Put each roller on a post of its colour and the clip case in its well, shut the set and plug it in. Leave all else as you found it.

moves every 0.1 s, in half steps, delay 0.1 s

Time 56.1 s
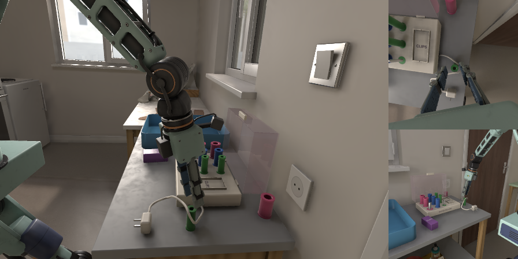C519 R500582360520597510545500411038e420458357

R502538501
R503524500
hold
hold
R500498500500500500482
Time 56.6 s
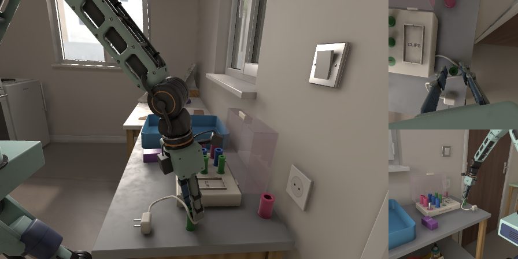C519 R500589360520597510545500411038e423460356

R500500500
hold
hold
hold
hold
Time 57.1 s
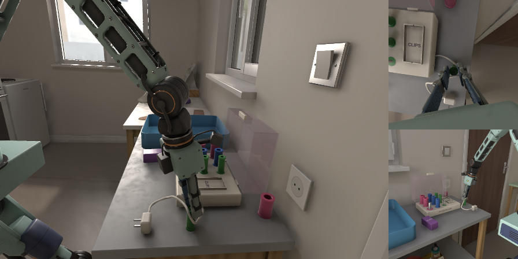C519 R500589360520597510545500411024e423460356

R500500500500500500494
hold
hold
hold
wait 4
R503494515
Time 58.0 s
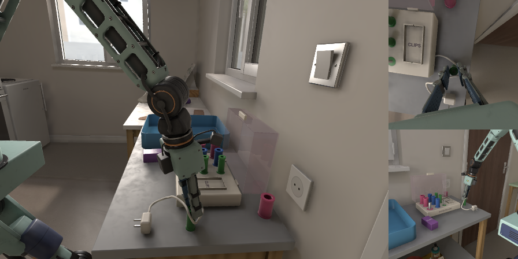C519 R500589360520597510545500411024e423460356

R505484528
R502458528500502500500
R499434526
R496430547502504501500
R494440574502506501500
